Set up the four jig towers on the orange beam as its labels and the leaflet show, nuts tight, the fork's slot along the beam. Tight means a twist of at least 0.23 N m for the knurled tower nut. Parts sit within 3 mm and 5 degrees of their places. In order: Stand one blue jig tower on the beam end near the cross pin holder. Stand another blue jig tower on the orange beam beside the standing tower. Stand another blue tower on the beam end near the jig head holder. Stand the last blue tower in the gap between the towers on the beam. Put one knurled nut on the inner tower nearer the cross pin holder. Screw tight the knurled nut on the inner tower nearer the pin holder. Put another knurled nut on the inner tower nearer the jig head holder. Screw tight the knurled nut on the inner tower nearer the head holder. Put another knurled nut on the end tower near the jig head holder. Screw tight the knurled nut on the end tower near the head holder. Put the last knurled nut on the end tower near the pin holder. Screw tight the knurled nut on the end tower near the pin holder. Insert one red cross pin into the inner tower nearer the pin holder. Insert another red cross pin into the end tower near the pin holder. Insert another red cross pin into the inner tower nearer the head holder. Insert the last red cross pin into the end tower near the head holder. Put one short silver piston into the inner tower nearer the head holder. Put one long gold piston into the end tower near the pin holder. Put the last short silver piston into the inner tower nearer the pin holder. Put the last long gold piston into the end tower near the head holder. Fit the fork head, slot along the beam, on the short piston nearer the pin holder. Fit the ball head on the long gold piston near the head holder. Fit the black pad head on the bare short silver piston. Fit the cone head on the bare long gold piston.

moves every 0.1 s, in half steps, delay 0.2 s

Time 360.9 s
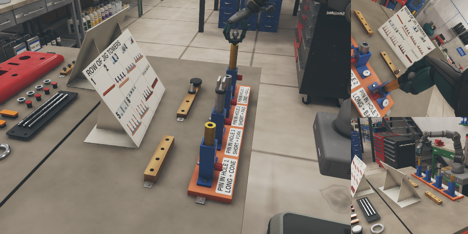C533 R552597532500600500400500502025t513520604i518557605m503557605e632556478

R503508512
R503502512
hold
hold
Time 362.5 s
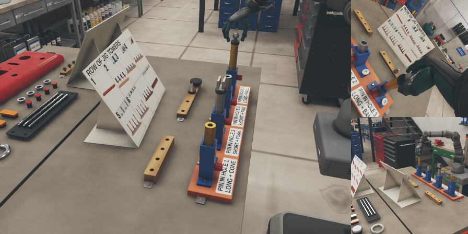C533 R553594533500600501400500502048t513509605i518570606m503569605e631556479

R500470500i499509500
Rm500505500
hold
hold
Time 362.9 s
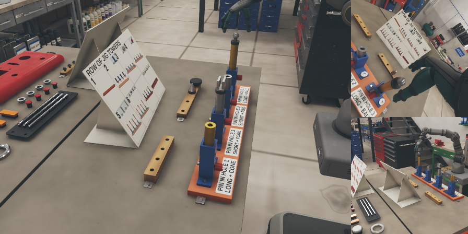C533 R553587533500600501400500502078t513494605i517585606m504584605e631557479

hold
B503497500
B511490500
B521479500
B531469500
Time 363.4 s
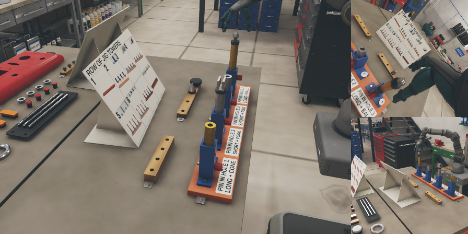C533 R552587534500600501400500502078t513494605i517585606m504584606e629557481

B538462500
B542460500
B540461500
B535466500
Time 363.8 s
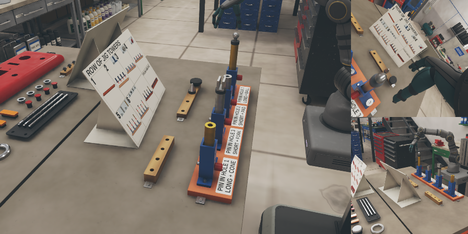C533 R543587551500600501400500502078t513494605i517585606m504584606e619557499

B526474500
B515485500
hold
R504496495
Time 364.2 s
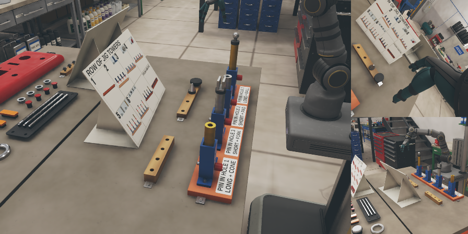C533 R533588567500600500400500502078t513494605i517585606m504584606e611557513

hold
hold
hold
hold
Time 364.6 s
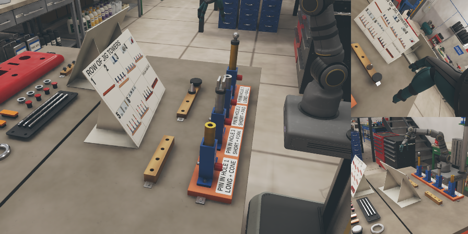C533 R533587567500600501400500502078t513494605i517585606m504584606e611557513

hold
R489542493500488500500
R476586484500476500500
R468622477500466500500
R464634475500464500500
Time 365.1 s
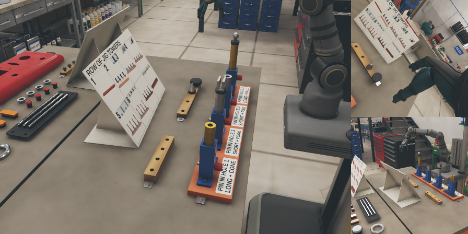C533 R533590567500600500400500499078t513494605i517585606m504584606e611557513

R464636475500464500500
R464636475498464501500
R463634473498464501500
R466634474498464501500e439540515
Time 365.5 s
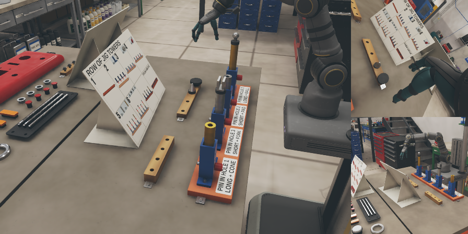C533 R527612562500600501402500479078t513494605i517585606m504584606e604560515

R468626477500466500500
R473614479500470500500
R479594484500478500500
R487572489500486500500
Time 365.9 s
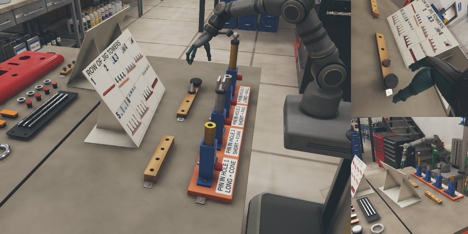C533 R521633558500600500409500459078t513494605i517585606m504584606e595567518

R492544495
hold
hold
hold
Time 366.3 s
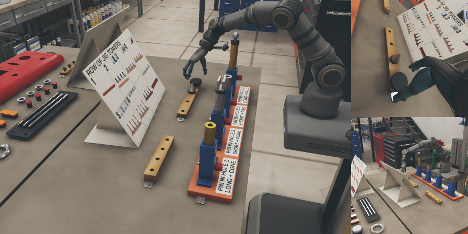C533 R519645556500600500412500452078t513494605i517585606m504584606e591570520

hold
R501516502t500506500i500497500m500495500
R503530501t500511500i500492500m500490500
R502534499t499511500i500491500m500489500
R502526499t499510499i500491499m500489499
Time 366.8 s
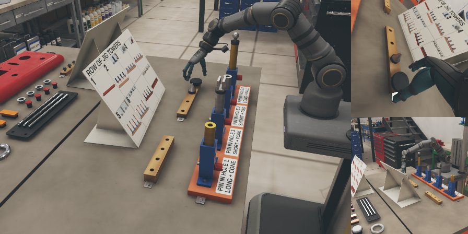C533 R519646557500600500412500452073t513497605i517582606m504582606e590571520

R500514500t500511500i500491500m500488500
Rt500511500i500491500m500489500
Rt500499500i500490500m500498500
R500502500500498500500t500507499i500498499m500499499
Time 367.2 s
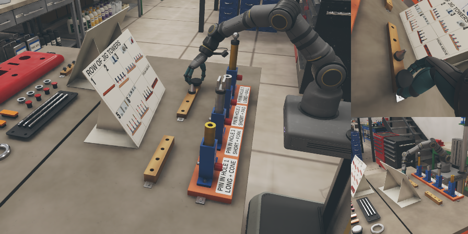C533 R519651556500600500412500452048t513509605i517570606m504569605e590572520

R501502502t501516498i500495499m500496499
R501500502t501524496i500492499m500495499
R500492500t501522497i500490499m500494499
R498480501t501522496i500487498m500491498
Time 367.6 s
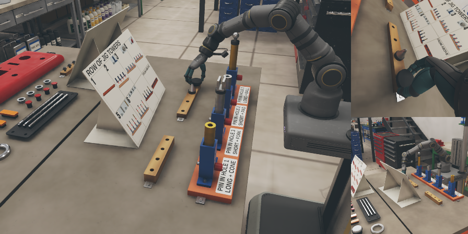C533 R519651556500600500413500451046t513510604i518569605m503569605e590572521

R498460501m500490498
R500448500
R500456500
hold
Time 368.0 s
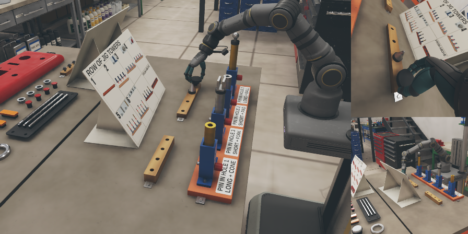C533 R519646556500600500413500451045t513511604i518569605m503568605e591570520

R501490502
hold
hold
hold
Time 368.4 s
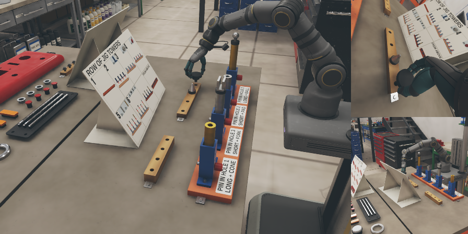C533 R519643556500600500413500451045t513511604i518569605m503568605e592569520

R504466491
R507432480
R511396468
R514378461e548460467
R517370455
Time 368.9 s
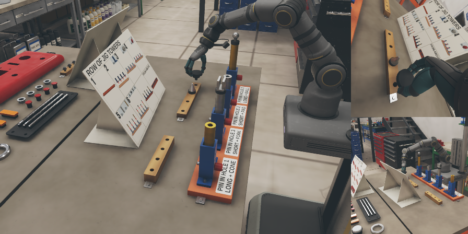C533 R520637555500600500413500451045t513511604i518569605m503568605e596566518

R521372448
R526392434
R532418416
R540446395
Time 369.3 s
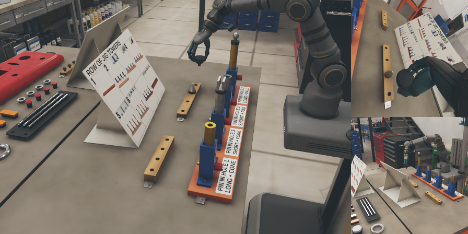C533 R522616547500600500413500451045t513511604i518569605m503568605e605559512

R545464380
R548474369
R551478366
R551478366
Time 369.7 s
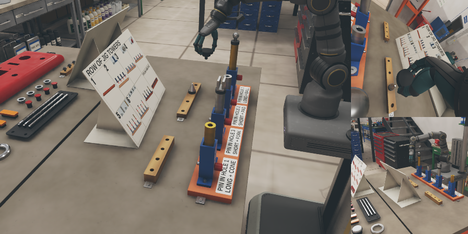C533 R529607530500600500413500451045t513511604i518569605m503568605e622554509

R550478368
R546482377
R541488389
R529502420
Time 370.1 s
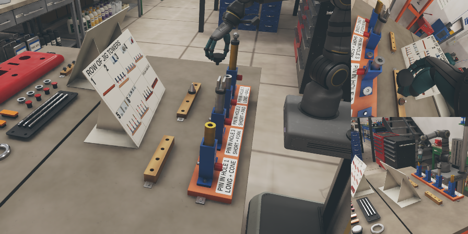C533 R537604507500600500413500451045t513511604i518569605m503568605e637553511

R519514449
R509516476
hold
hold
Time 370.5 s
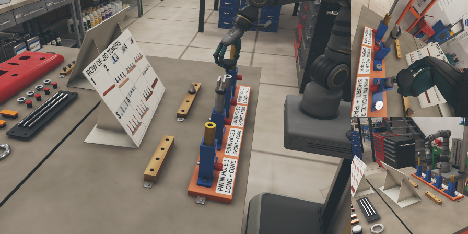C533 R541604494500600500413500451045t513511604i518569605m503568605e641553512

hold
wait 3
R497498502
hold
hold
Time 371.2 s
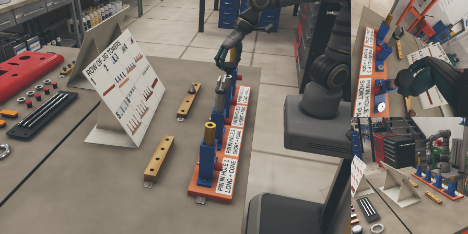C533 R542605493500600500413500451045t513511604i518569605m503568605e641553512

hold
R499500503
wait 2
R499502503
R498506501
Ri499487499m501490498
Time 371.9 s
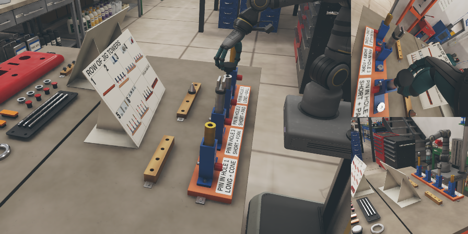C533 R541605493500600500413500451045t513511604i518569605m503568605e641553512

hold
hold
hold
hold
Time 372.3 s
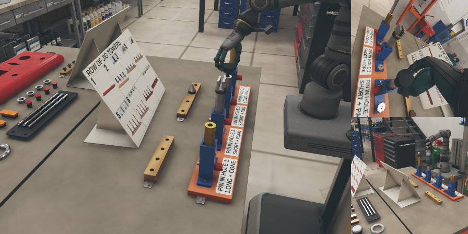C533 R541606493500600500413500451045t513511604i518569606m504568605e640553512

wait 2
R501500502
hold
R503508501
R500514500
R500514500
hold
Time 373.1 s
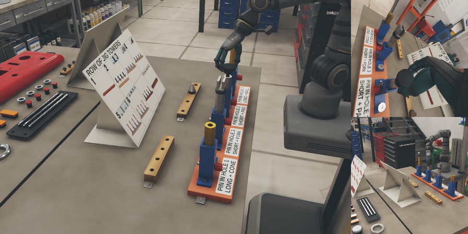C533 R542607493500600500413500451045t513511604i518569606m504568605e641553512

hold
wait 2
R499506503
R499512503
R499514503
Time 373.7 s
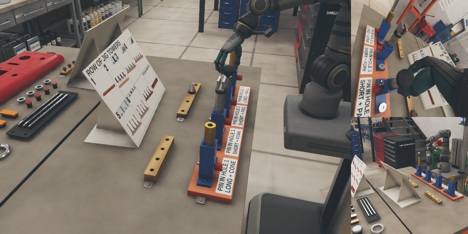C533 R542609493500600500413500451045t513511604i518569606m504568605e641553512

hold
hold
hold
R498498501t501517498i499490499m501492499
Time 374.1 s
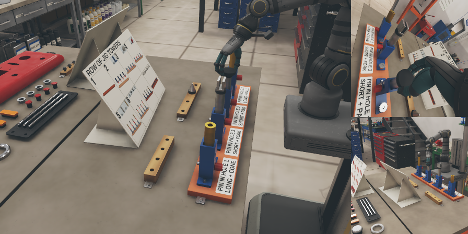C533 R542610493500600500413500451045t513511604i518569606m504568605e640553512

Rt500506500i500497500m500497500
Rt500499500i500501500m500501500
Rt500499500
Rt500499500i500502500m500502500
R499496503t500498500i500502500m500503500
R494486510501508502500t500494500i500506500m500506500
R489476521501516502500t500492500i500508500m500507500
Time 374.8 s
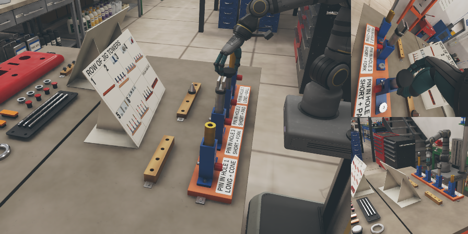C533 R541610493500600500413500451050t513508605i518571606m504570606e640553512

R478474534500530500500t500494500i500505500
R471482545500540500500
R466498553500548500500
R465512555500550500500
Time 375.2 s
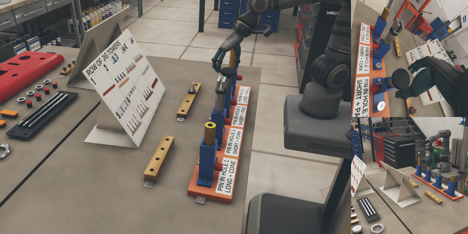C533 R540607497500600500408500461064t512501605i518578606m504577606e640553511

R465526555500550500500
R466534553500550500500
R468540552501550502500
R468542549501550502500
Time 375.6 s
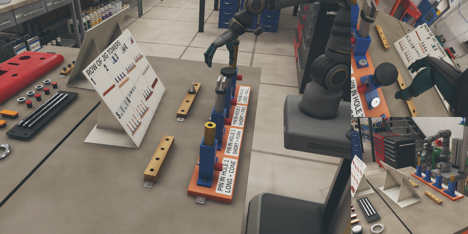C533 R534609505500600500401500488065t512501605i518577606m504578606e637552509

R468542549501550502500
R468544549500550500500
R470544551500552500500
R470544551500552500500
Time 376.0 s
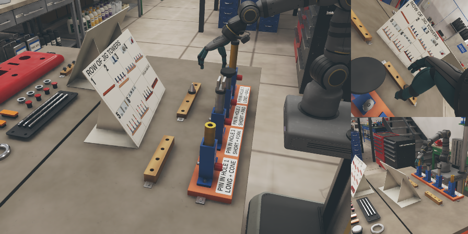C533 R529616513500600500401500516065t512501605i518577606m504578606e631552508

R468542549501552502500
R467542550501550502500
R468544549501550502500
R470544551501550502500
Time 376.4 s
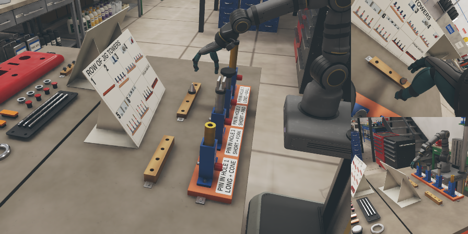C533 R524623521500600500410500544065t512501605i518577606m504578606e622553507

R470544551501552502500
R470542551501552502500
R468544549498552501500
R470546548500548500500
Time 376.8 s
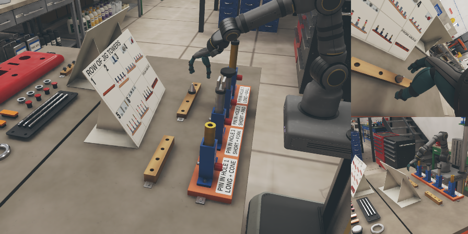C533 R519630530500600500427500568065t512501605i518577606m504578606e612556506

R475548540500540500500
R481544530501528502500
R490532518501516502500
hold
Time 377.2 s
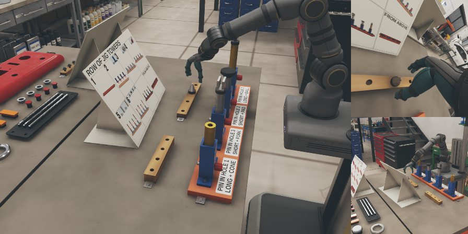C533 R514638537500600500447500585065t512501605i518577606m504578606e601561505

hold
hold
hold
hold
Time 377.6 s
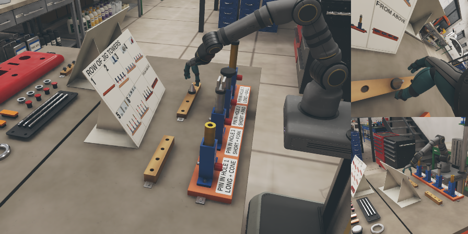C533 R514641538500600500451500587065t512501605i518577606m504578606e600562505

hold
R500498500
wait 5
R501534502t500505500i500496500m500495500
R502566503t500510500i500490500m500489500e473518486
R502576503t500511500i500490500m500488500
R501560502t500510500i500490500m500488500
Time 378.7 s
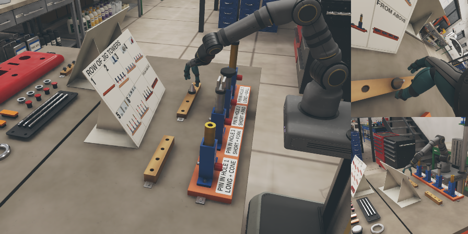C533 R514645538500600500451500587057t513504605i518573606m504573606e598563504

R501534502t500510500i500489500m500488500
Rt500510500i500488500m500487500
Rt500510500i500488500m500494500
Rt500511499i500493499m500499499
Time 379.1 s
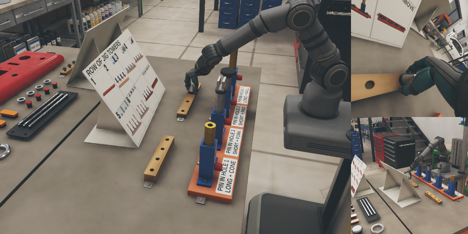C533 R514653538500600500451499587031t513516605i518560606m504558606e595565502

R500502500t500504499i500496499m500497499
Rt501511497i500491497m500494498
Rt502518494i499486495m500491497
R500500500t502520494i499486495
R500492500t502521494i499484495m500491497
R500480500
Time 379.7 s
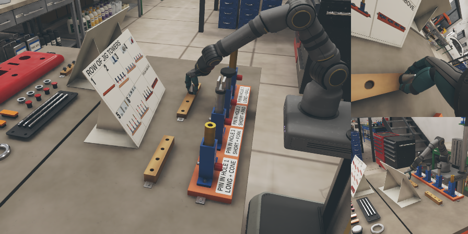C533 R514653539500600500451499587025t512519604i518557605m503555605e595566502

R500460500
R502448499t502521494
R502456499
R501474502
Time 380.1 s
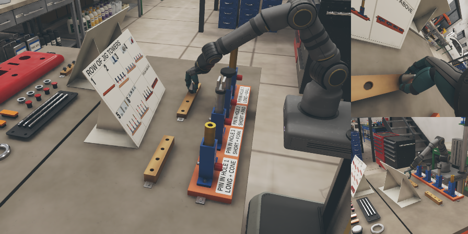C533 R514648538500600500451499587025t512518604i518556605m503555605e597564503

R499488503
hold
hold
hold
